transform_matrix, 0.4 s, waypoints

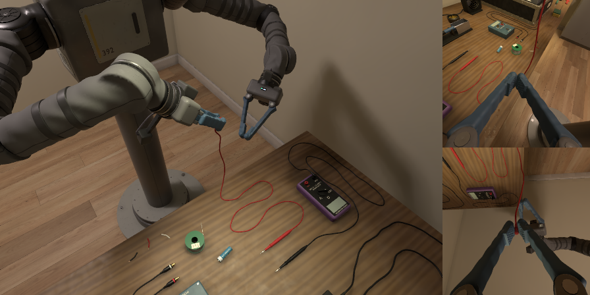R 529 17 324, 6 68 -73, -100 -1 -9, 7. L 514 135 187, 29 -80 -53, -94 -34 0, 0. Camera 924 -290 798, -51 42 -75, 64 77 -1
right matrix: 0.065 -0.996 0.057 0.529 -0.732 -0.009 0.681 0.017 -0.678 -0.086 -0.730 0.324; gripper: 0.007
left matrix: 0.181 -0.939 0.291 0.514 -0.496 -0.343 -0.798 0.135 0.849 0.000 -0.528 0.187; gripper: 0.000

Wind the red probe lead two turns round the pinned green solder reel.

right matrix: 0.583 -0.808 0.090 0.529 -0.624 -0.374 0.686 -0.012 -0.520 -0.456 -0.722 0.376; gripper: 0.000
left matrix: 0.181 -0.939 0.291 0.514 -0.496 -0.343 -0.797 0.134 0.849 0.000 -0.528 0.187
